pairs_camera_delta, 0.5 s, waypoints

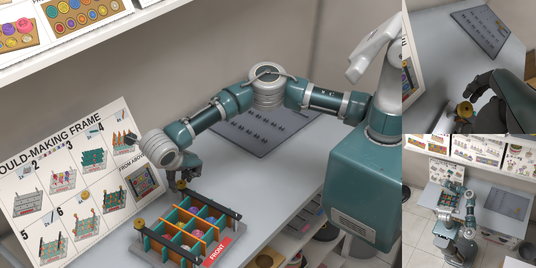R -54 130 1371, 0 80 61, 53 -51 67, 38, tips 15 20 124, 24 74 125, 7 74 125, -10 40 64, -21 39 56. Base. Camera 1034, -1 -79 -61

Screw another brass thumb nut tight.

position x=+2 y=-1 z=+0 rotation rx=-0.6 ry=-52.2 rz=-39.9 grip=+1 thumb thumb_x=+0 thumb_y=-1 thumb_z=+0 index index_x=+0 index_y=+1 index_z=+0 middle middle_x=+0 middle_y=+1 middle_z=+0 ring ring_x=+0 ring_y=+0 ring_z=+2 little little_x=+0 little_y=+0 little_z=+3
